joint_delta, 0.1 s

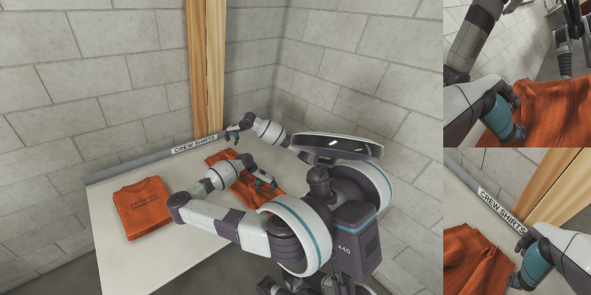R joints 88 34 -45 88 46 -77 22, 898 -177 110, 0 0 -100, 97 26 0, 52, tips 22 22 153, 29 94 155, 6 94 154. L joints 96 28 -82 112 -72 67 119, 454 -124 31, -12 -13 -98, 71 69 -17, 46, tips 21 -23 153, 30 -89 155, 5 -90 154. Torso joints 388. Base. Camera -85 572 1004, 66 -44 -61, -54 -84 2

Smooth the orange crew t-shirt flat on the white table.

R500500500500500500500499t500501500i500499500m500500500 L506495493504487500515508t500505500i500496500m500498500 B500500500
